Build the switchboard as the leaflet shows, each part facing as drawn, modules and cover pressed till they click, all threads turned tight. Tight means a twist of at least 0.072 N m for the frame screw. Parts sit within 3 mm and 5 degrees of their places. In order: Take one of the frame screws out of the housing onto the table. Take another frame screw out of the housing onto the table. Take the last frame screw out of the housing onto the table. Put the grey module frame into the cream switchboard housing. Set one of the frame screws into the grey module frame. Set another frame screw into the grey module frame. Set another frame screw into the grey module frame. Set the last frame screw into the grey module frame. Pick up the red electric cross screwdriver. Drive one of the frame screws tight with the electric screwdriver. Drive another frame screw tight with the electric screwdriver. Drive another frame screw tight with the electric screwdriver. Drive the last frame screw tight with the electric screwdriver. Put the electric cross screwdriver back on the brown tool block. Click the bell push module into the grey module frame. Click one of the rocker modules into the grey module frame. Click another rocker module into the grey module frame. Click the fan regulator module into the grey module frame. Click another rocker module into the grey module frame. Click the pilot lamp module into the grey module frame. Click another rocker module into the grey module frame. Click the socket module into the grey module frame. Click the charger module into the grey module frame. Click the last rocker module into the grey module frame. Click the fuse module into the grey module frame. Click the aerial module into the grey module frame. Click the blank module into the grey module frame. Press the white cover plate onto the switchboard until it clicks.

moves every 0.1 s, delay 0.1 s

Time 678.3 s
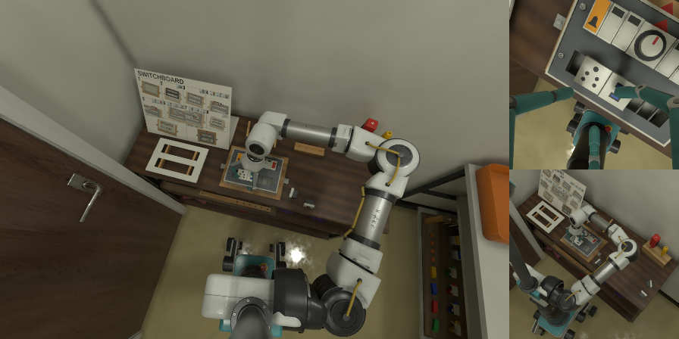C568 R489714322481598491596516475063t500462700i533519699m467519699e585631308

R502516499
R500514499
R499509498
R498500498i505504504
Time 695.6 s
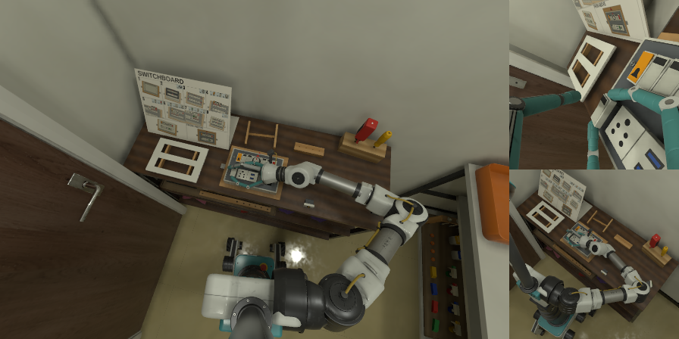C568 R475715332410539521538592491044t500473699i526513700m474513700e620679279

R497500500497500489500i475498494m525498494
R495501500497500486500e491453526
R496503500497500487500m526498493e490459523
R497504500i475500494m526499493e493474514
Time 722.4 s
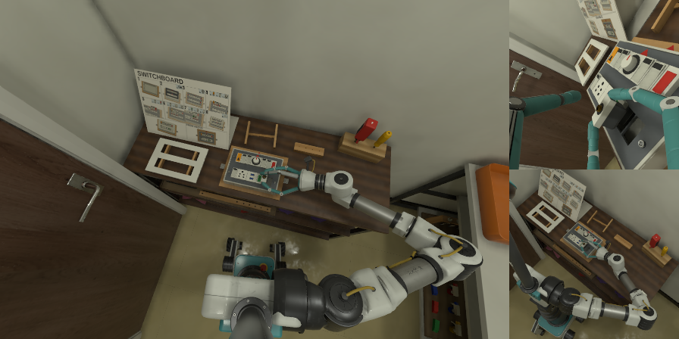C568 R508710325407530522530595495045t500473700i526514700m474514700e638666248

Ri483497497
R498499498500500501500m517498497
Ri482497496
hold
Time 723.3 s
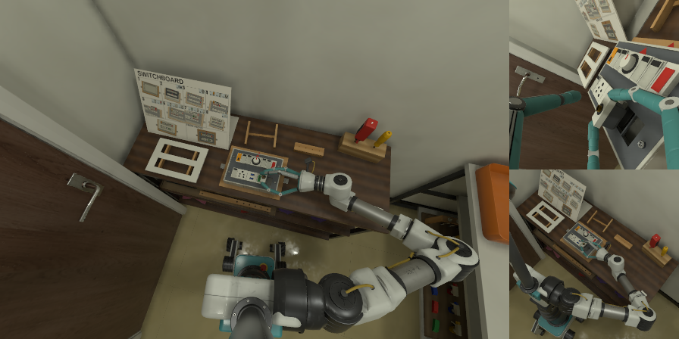C568 R507711325406528522527596494045t500473700i526514700m474514700e638669248

R499508500m521497495
R500507500
R501505499i479497495
R502504499m522497495
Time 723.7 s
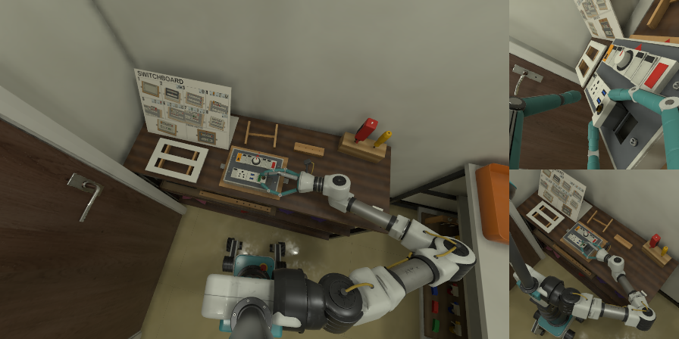C568 R507714325406527522527596494045t500473700i526514700m474514700e637671248

R502502498500500499500i479497494m522497494
R501501499500500497500i478497494m523497494
R498500499499500493500
R495498500497500486500m523497494
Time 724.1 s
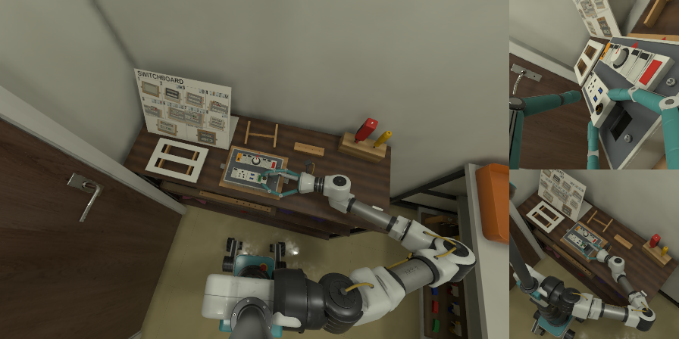C568 R508715325407528522528596494044t500473700i526513700m474513700e638671247

R494498500495500481500i477498494m524498494e498468523
R494499501495500479500i477499494m524498494e496465527
R496501501495500482500i476500494e495470524
R497503501m525499494
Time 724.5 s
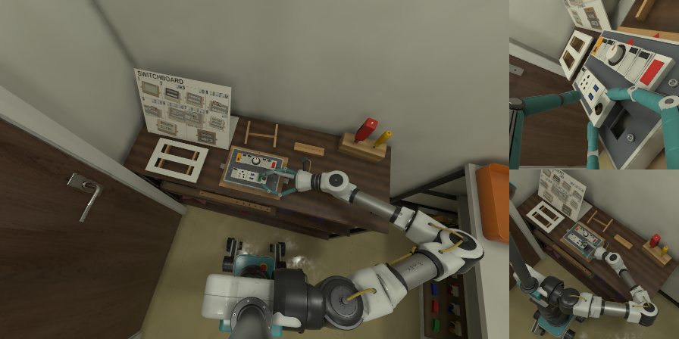C568 R507716325413545521544589490043t500473700i526511699m474513700e637662254

R499504500498500494500t500495500i481504496m521502495
Rt500489500i487508497m516507496
Ri488511497m514509496
Ri489509497m513509496
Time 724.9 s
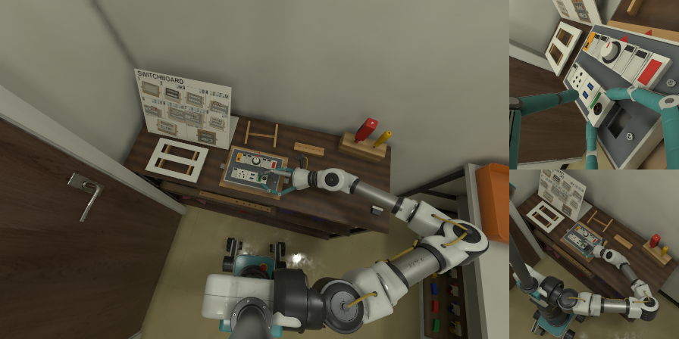C568 R508717325418554520553584488048t500467700i526513699m474513699e636656259

Ri489507497m511508497
Ri490507498m510508498
Ri491506499m508507499
R500501499i493506500m507507500
Ri494505500m506507500
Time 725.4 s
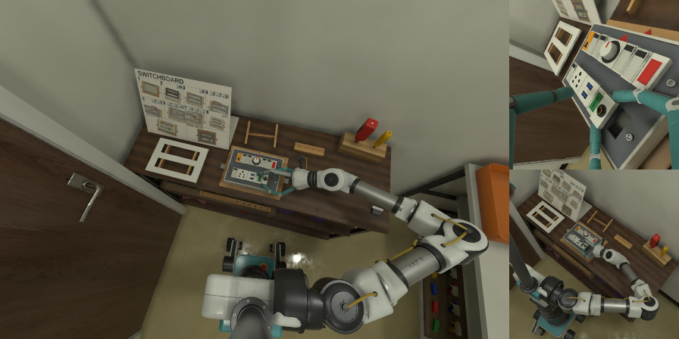C568 R508717325418554520553584488055t500462700i527519698m474518697e636656259

Ri495505500m505506500
R499500499i496505500m504504500
Ri497505500m503504500
R498499499i498504500m502503501
Ri499504500m501503501
Ri501503500m500502501
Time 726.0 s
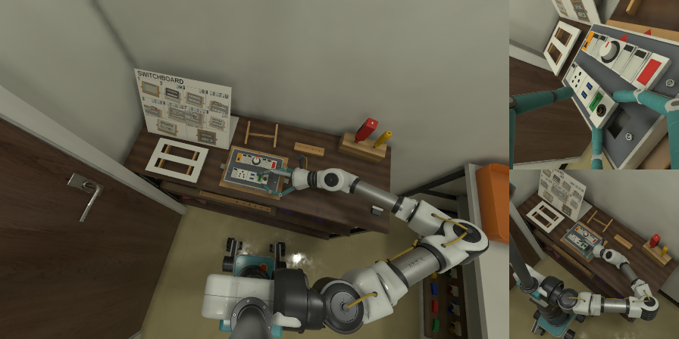C568 R507717325419554520553584488058t500462700i527521699m473521699e636656259

Ri501502500m499502500
Ri502502500m497501500
Ri503501500m496501500
R498499499i504501500m496500500
R498491499499500499500i505501500m496500500
R497482499498499497500i505501500m497500500
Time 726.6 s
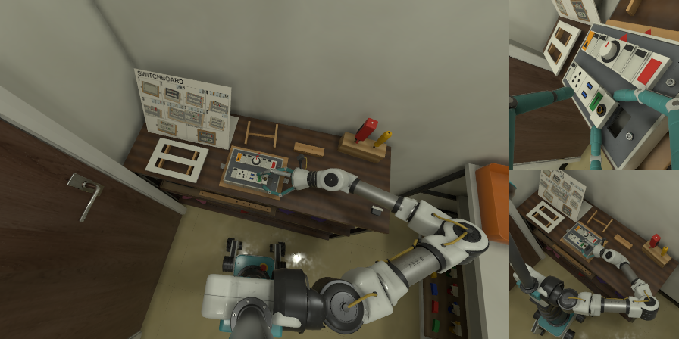C568 R507717325419555520553584488061t500462700i529520699m469521699e636656259

R493477496494498488500i503499500m498499500e491474519
R488480493490497477500i501498500m499498500e482461538
R485484493487497468500e466449557
R483490493484497459500e448449574
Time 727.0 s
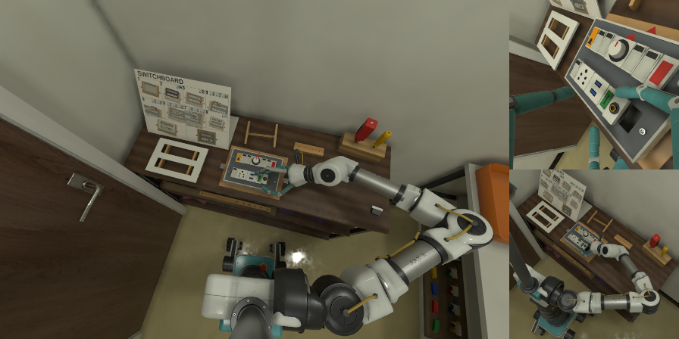C568 R505711323427568513566574484064t500462700i533520699m467519699e633649265

R481492492481497452500e425458588
R480498492482497453500e415470585
R482505493484497460500e417477569
R488512494489498473500
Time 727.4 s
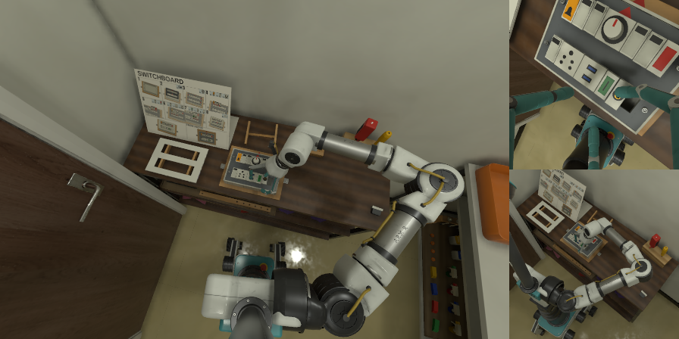C568 R503712319470595495593528477064t500462700i533519699m467519699e611633291

R495516495
R499517498
R501517499
R500517498499500500500i503503503
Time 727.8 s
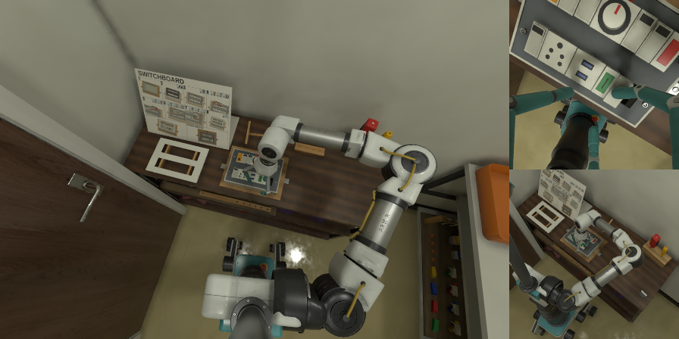C568 R503716318488599488597509477060t500462700i529516697m467519699e597630302

Ri505505504
R498506498i506506505
R498496497i507507505
R498487497i508508506
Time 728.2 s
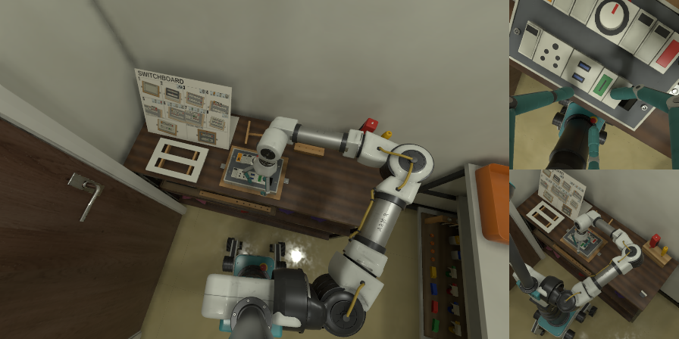C568 R503718319489599488597508476060t500462700i529515697m467519699e595631304

R499479498i508508504
R499479498499500501500i506506502
R499485498i498498498
Ri496496498
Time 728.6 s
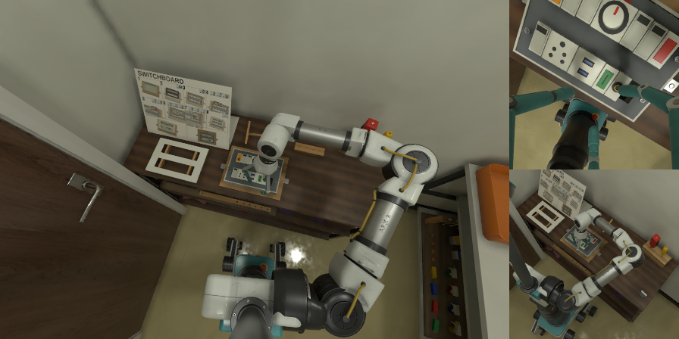C568 R503713318488598487597509476068t500462700i537523702m467519699e596629302

Ri496496498
hold
hold
R504493499500501500500
R510487498500504499500
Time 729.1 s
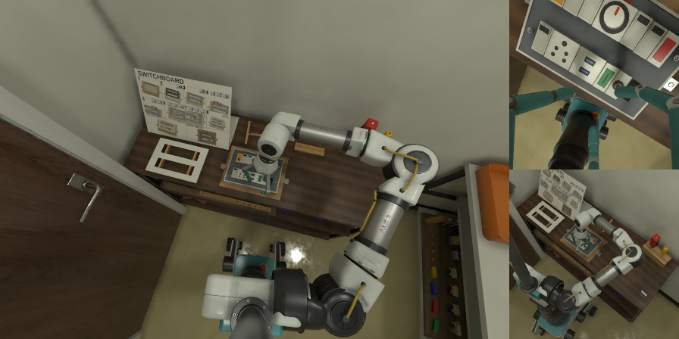C568 R503711317488598487597509476064t500462700i533519700m467519699e596628302

R524486496500511498500e520490483
R538490493499519496500
R554496491498525495500
R565499489498527495500
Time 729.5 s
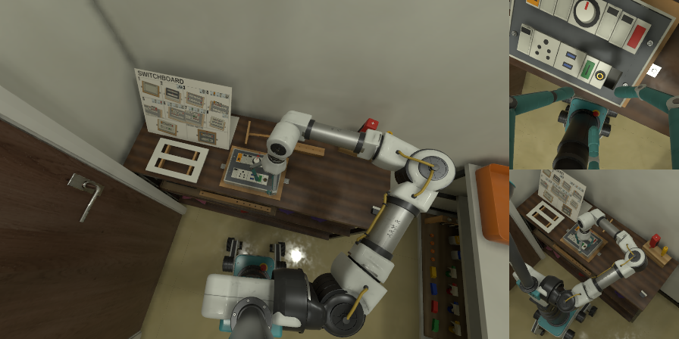C568 R512708316489599488593506463064t500462700i533519700m467519699e602626297

R571502489498527495500
R574503488498527495500
R574505488498526495500e548511442
R574506488499526495500e543511439
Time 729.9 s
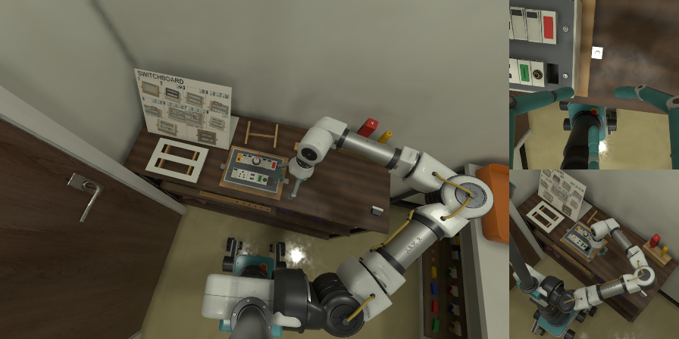C568 R536709313490599489576501435064t500462700i533519700m467519699e619628282

R574506487499525495500
R574507488499525495500
R574507488499525495500
R574508488499525495500
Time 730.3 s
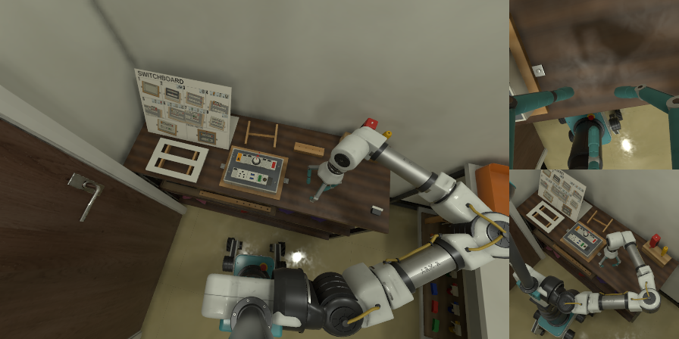C568 R561711310491599491554497416064t500462700i533519700m467519699e633633261

R574507488499525495500
R574508488499525495500
R574508488499525495500
R573509488500525495500
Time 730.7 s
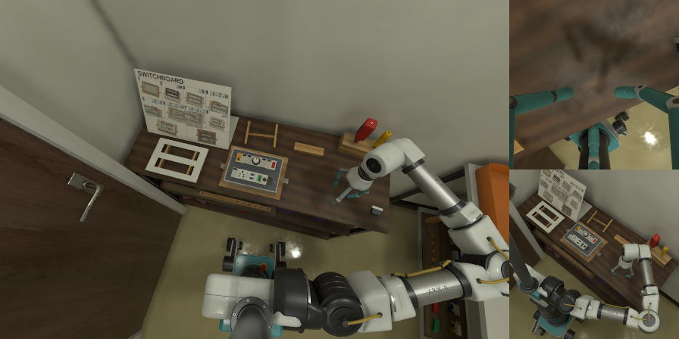C568 R587714307493599493526495404064t500462700i533519700m467519699e640642241

R573510488500526495500
R573511488500528495500
R571513488500529495500
R565514489500529496500
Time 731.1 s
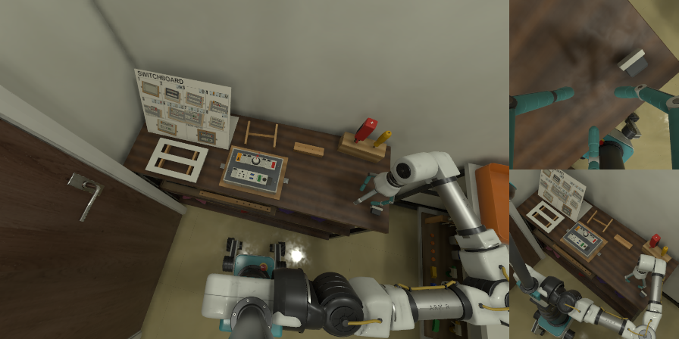C568 R612718304496600494495494400064t500462700i533519700m467519699e642650225

R550515491500524496500e498513479
R534514494501518497500e498510487
R517510497501510497500e498508492
R507504498
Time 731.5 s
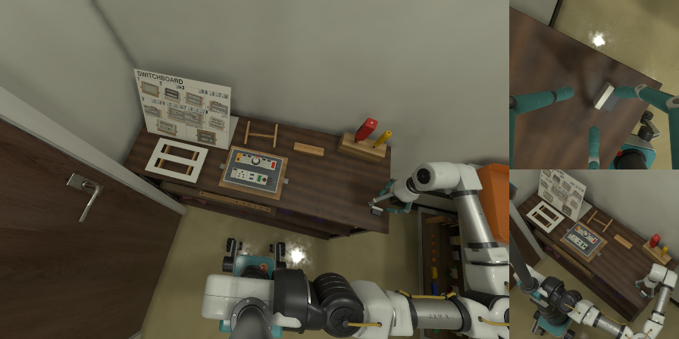C568 R629723301497600495468495405064t500462700i533519700m467519699e642654216

R501500499500501499500
R499499499
hold
hold
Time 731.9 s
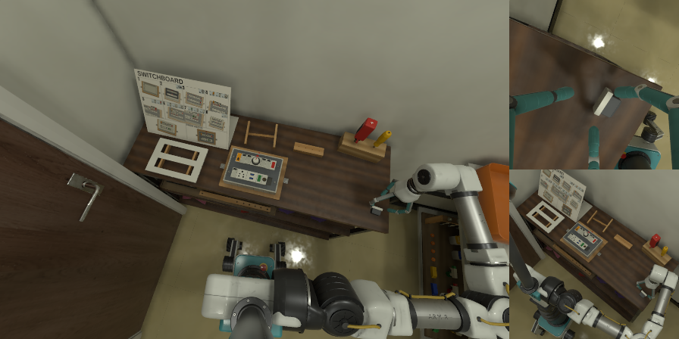C568 R630724301498600495466495406064t500462700i533519700m467519699e642655216

R499510499500501500500
R499521499t500503500i497498500m502499501
R499526499t500504499i496497499m504498500
R499521499t500509498i489493497m511494498
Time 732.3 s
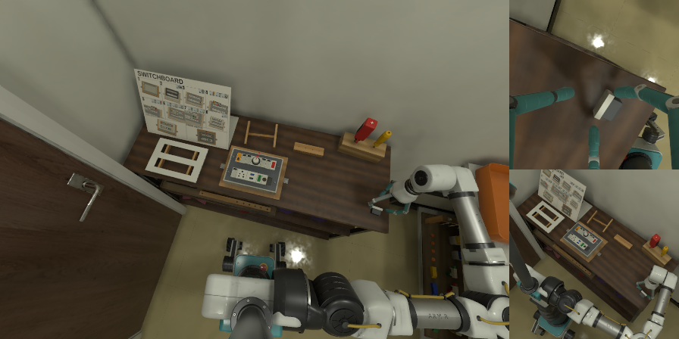C568 R630729301498600495465495406061t500464700i531518700m468518700e642655216

R499511499t500502500i497499500m503499500
Rt500498501i503502501m498501501
R499501499i504504501m497503501
hold
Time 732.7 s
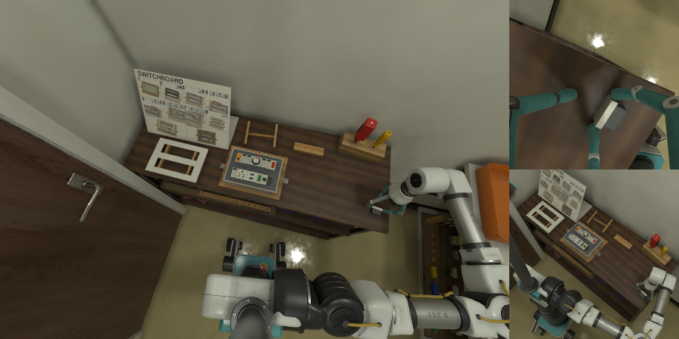C568 R630733301498600495465495406055t500466700i529517699m471517700e642655216

Ri501501500
Rt500503500i498498500m503498500
Rt500505500i496497500m505497500
Rt500505500
Rt500504500i496498500m504498500
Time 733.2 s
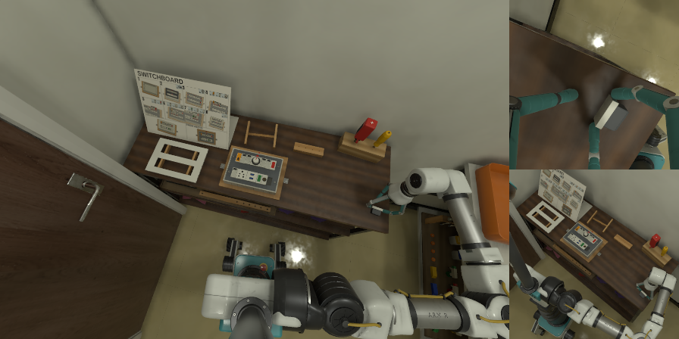C568 R630733301498600495465495406051t500469700i528516699m473516700e642655216

Rt500502499i497499499m504498499
Rt500507498i490495498m510494497
Rt500512496i483491495m518490494
Rt500514496i478489493m522489493
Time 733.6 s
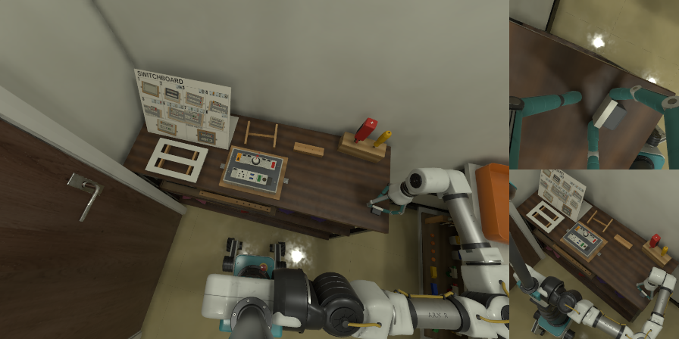C568 R630733301498600495465495406043t500476698i527513699m474512699e642655216

Rt500508498i480492495m520493495
Rt500489504i496504501m501506502
Ri496506502
Ri495506501m502508501
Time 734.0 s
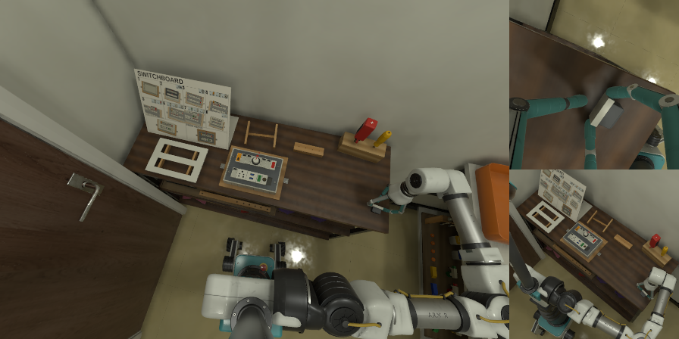C568 R630733301498600495465495406041t500478698i527512699m473511700e642655216

Ri494503500m504505500
Rm505503499
Ri494501499m506501499
Ri493500499m507500499
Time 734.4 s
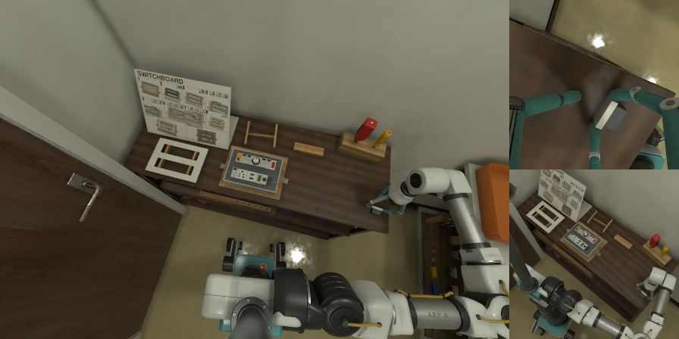C568 R630733301498600495465495406047t500473700i526516701m473517701e642655216

Ri493499499m508499499
R498493499i492499499m508498499
R497484499500499501500i492498498m509497498
R491473501502494505500m510497498
R482465503505485511500i491497498m510497498
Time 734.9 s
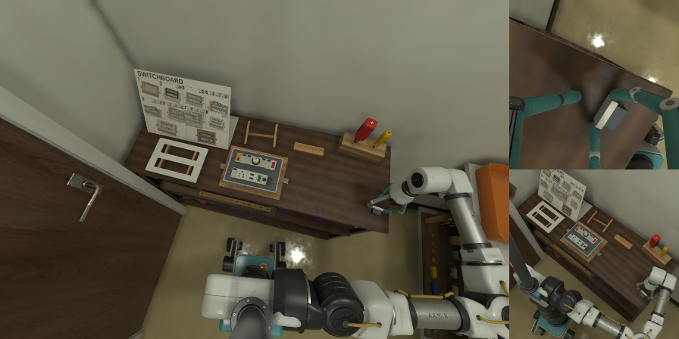C568 R630731301497600495466495406047t500473700i526516700m473516700e642655216

R467462506508477517500m511497498
R451463508511471521500i490498497m511496497
R438467511513470522500i489498497m511496497
R430472512515471522500m512496497
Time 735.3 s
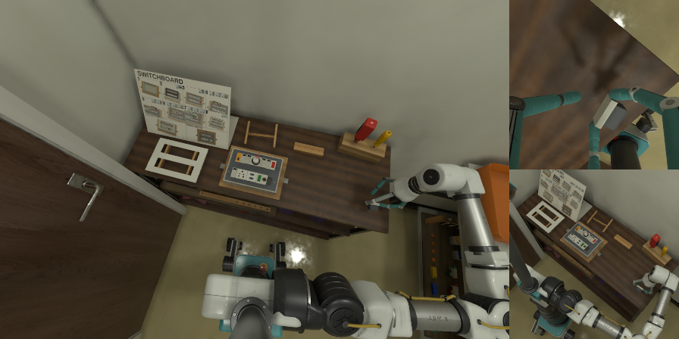C568 R617719304479598501492500400046t500473700i526515700m474515700e642656214

R426477513516473520500i488498498
R424481514516475519500m513497497
R423485514517477518500i487497497
R422488514518479518500m514498497
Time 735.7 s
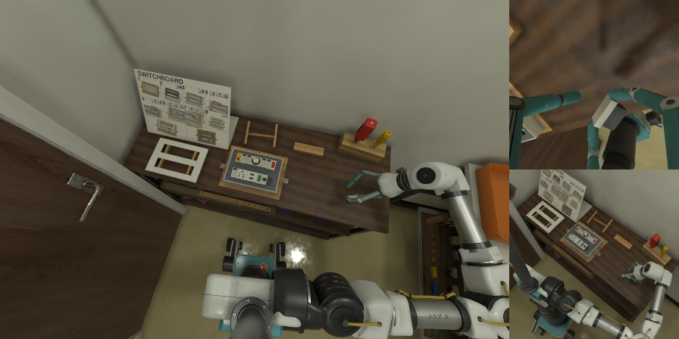C568 R591711309456589507522519404045t500473700i527515700m474513700e642655216

R422491514519480517500i486497497
R421492514520481516500
R421495515522481516500i485497497m515498497
R421497515524482516500
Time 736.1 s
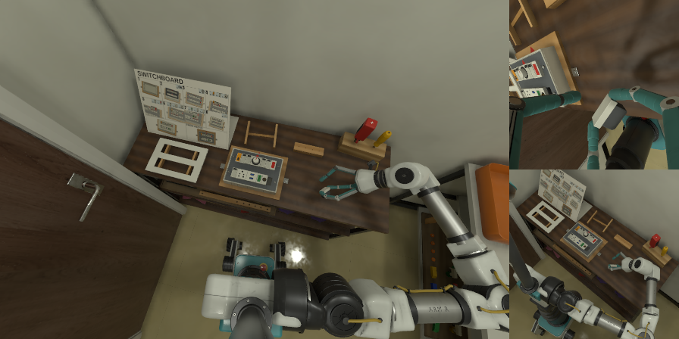C568 R563707314437577512538544419045t500473700i526514700m474514700e642653221

R421500514526482517500i484497497m516498497
R421502514528483517500
R424505514530484517500i483497497e497503534
R431507513532485517500m517498496e496510533
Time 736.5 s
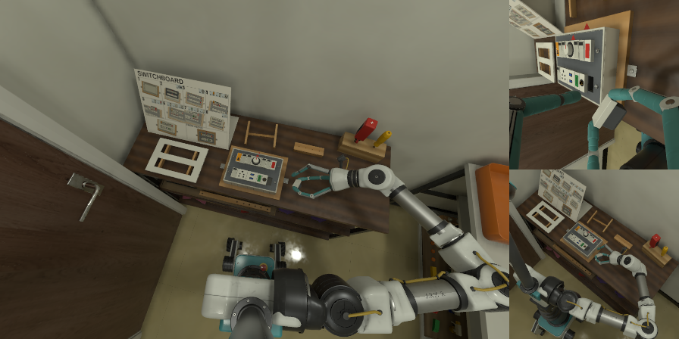C568 R536706319421559517542572445045t500473700i526514700m474514700e642652231

R440511511532487517500i482497496e495518531
R454516508531490515500m518498496
R467519506527493513500
R482515503519497508500i481496496m519498496
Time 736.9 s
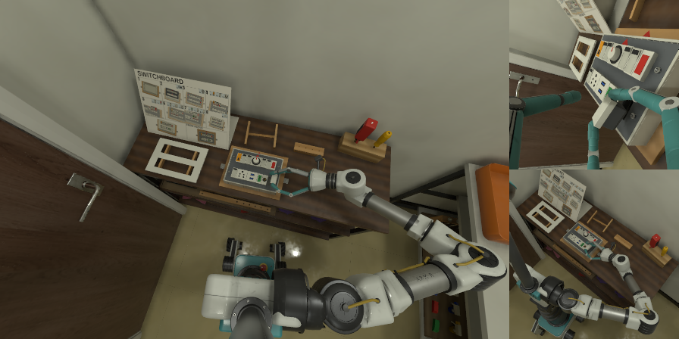C568 R516708323409536520532593481045t500473700i526514700m474514700e640656243

R491508500510499505500i481496495
Ri480496495m520497496
hold
Rm520497495
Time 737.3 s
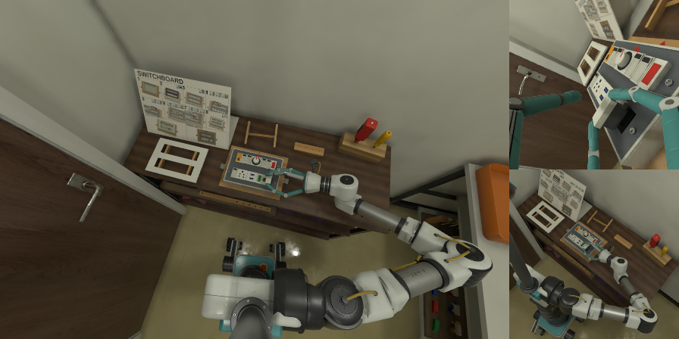C568 R513710324406527522527596493045t500473700i526514700m474514700e639663245

Ri479496495m521497495
R500501499
R500504499501500499500m522497495
R500507500i478496494m522497494
R499508500
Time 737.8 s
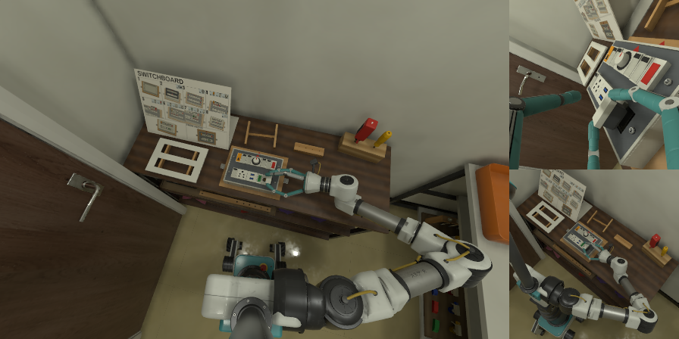C568 R513711323406527522527596493045t500473700i526514700m474514700e639663245

R500508500i477496494m523496494
R500506499
R501505498
R501503498i476496494m524496494
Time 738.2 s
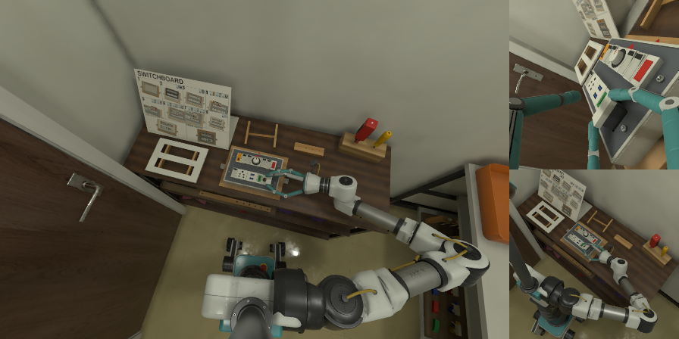C568 R513714324407528522527596494044t500473700i526514700m474514700e639664245

R501502499500500499500
R501501499499500497500i476497493m525496493
R498500499498500492500i475497493
R496498500496500485500
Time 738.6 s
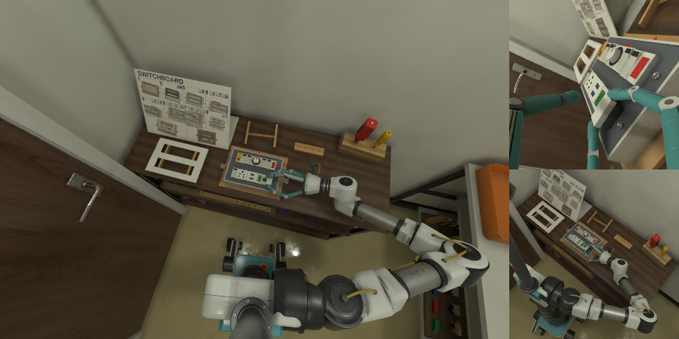C568 R514715323407529522528596494044t500473700i526513700m474513700e639664245

R494498500495500480500m526498493
R494499501495500480500i474499493
R496501501496500484500m526498493
R498503501497500490500i474500494m527498493
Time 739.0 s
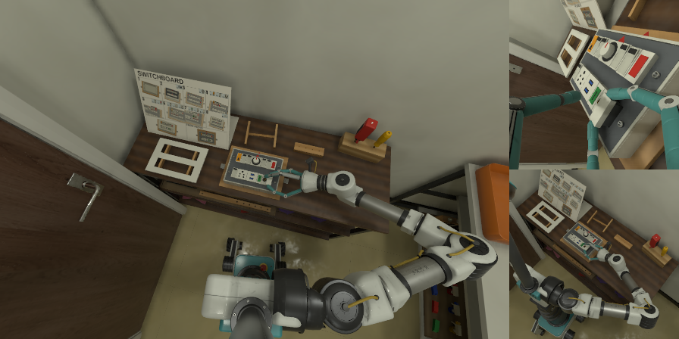C568 R513716324414546521545589490043t500473700i526511699m474513699e638655251

R499504500t500494500i479505495m522503494
Rt500489500i484509496m517507495
Ri486511496m516509496
Ri486509496m515508496
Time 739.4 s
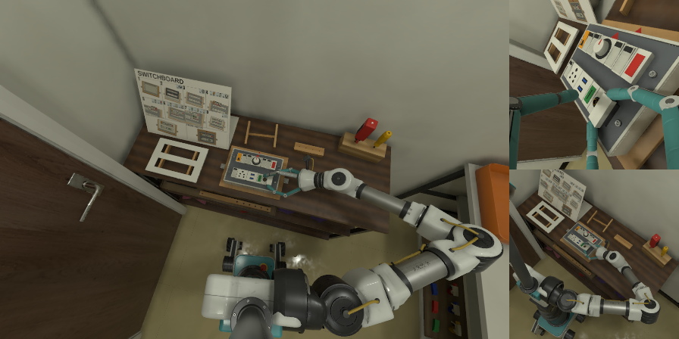C568 R513717324418554520552584488048t500467700i526514699m474513699e638650255

Ri488508497m513508497
Ri489507498m512508498
Ri490507499m510507499
Ri491506499m509507499
Ri492506499m508507499
Ri493505499m507507499
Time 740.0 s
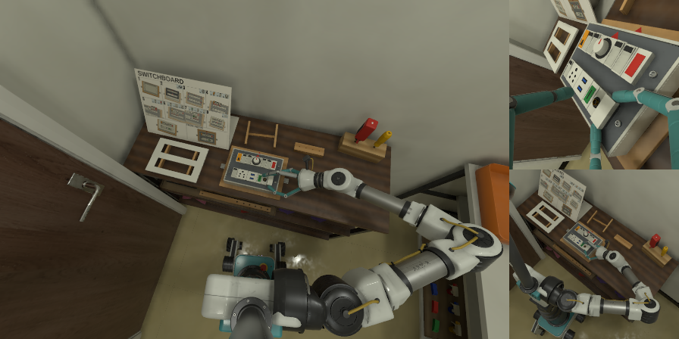C568 R513717324418554520553584488056t500462700i527520698m474518698e638650255

R499500499i494505500m506506500
R499499499i496504500m505505500
Ri497503500m503503500
Ri498502500m502503500
Ri499502500m501502500
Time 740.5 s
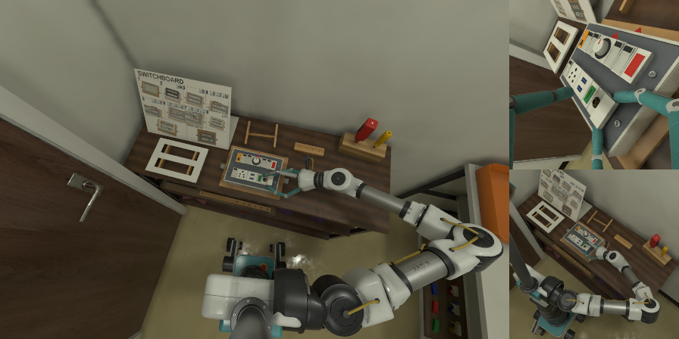C568 R513717324418554520553584487059t500462700i527522699m473522699e637650255

Ri500501501m500502500
Ri501500501m500501501
Ri502500501m499501501
R498497499500500499500i503500500m498500500e501502498
R497488500500500496500i503500500m497500500e499493502
R495479501499500490500i503499500m496500500e496481509
R493477504498501480500i503498500m497498500e487459525
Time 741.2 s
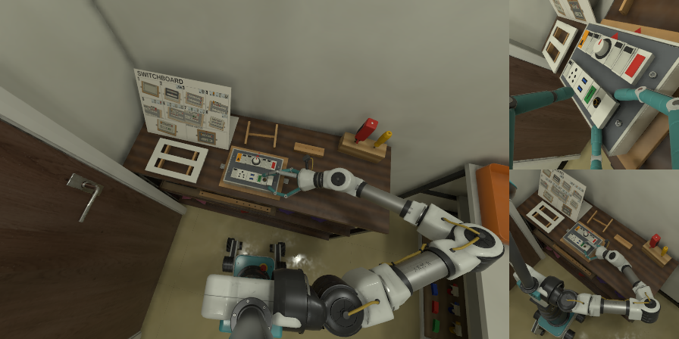C568 R513715323420556520555583487062t500462700i531521700m470521699e637649255

R491482508497502471500e474446544
R490488512496503464500e461437557
R490492515496504459500e446439566
R488494517496505452500e425444578
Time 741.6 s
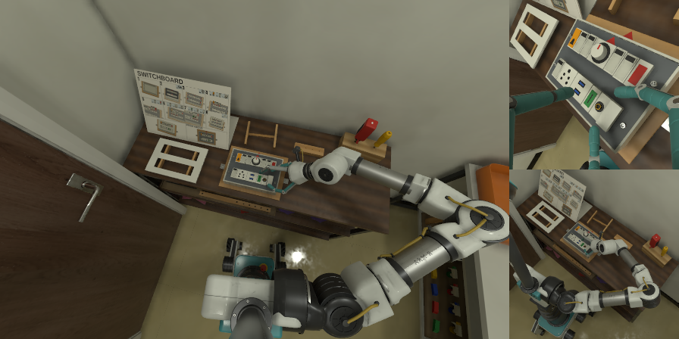C568 R511712326442579518578561484063t500462700i533519700m468519699e629634267

R486498517497506450500e408457582
R488506514498505460500e420475565
R491513507499503475500e448491540
R497518501
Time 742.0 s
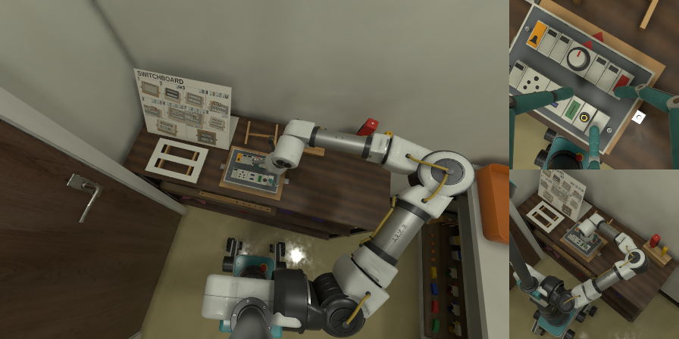C568 R512713331489598517596515478063t500462700i533519700m468519699e604617292

R500518498
R501517499
R501516500m497503503
R500507501m495505504
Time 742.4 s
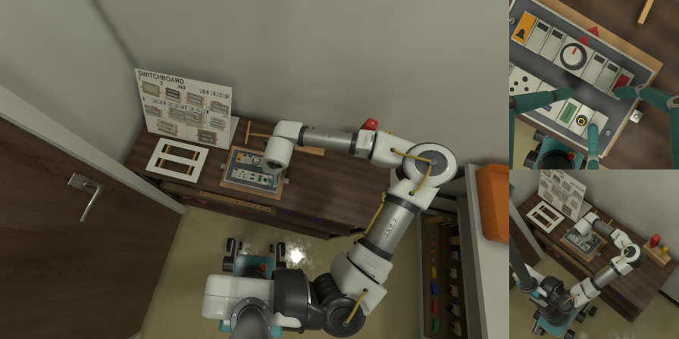C568 R512718332495599517597509477060t500462700i533519700m471515696e597618298

R500496501501500500500m495506505
R500485501m494507505
R499478499m494508504
R499479498m497504501
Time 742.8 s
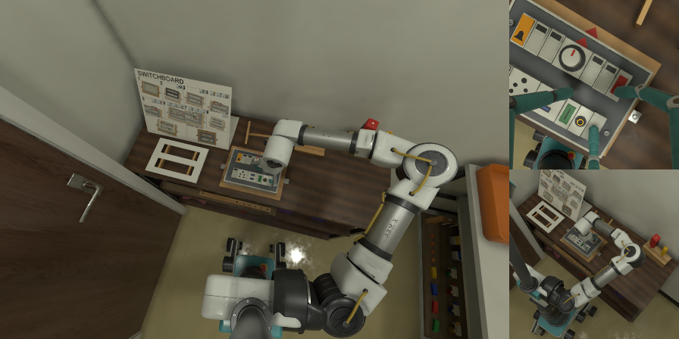C568 R512715331496599516597508477065t500462700i533519700m466520701e597617297

R499487497m501498499
Rm503497498
hold
Rm501499499
